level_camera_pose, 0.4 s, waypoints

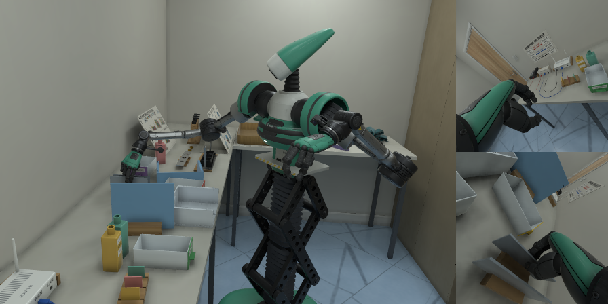R -440 649 1617, -29 96 -2, -3 -4 -100, 0, tips 15 38 124, 23 53 125, 6 52 125, -10 41 58, -21 40 53. L 198 346 956, -30 94 -17, 82 34 45, 26, tips 15 -26 125, 23 -67 125, 7 -67 125, -10 -41 66, -22 -39 59. Base. Camera 719, 1 29 96, 100 -4 0
R390662654471596498497496400000t500500500i500500500m500500500r500500500l500500500 L550586489470594483582534545026t500500500i500500500m500500500r500500500l500500500 B500500500

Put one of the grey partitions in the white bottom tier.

R392648653470596498497496400001t501510497i500496499m500495498l500501498 L550587489469594484582535546026i500501500r500500499
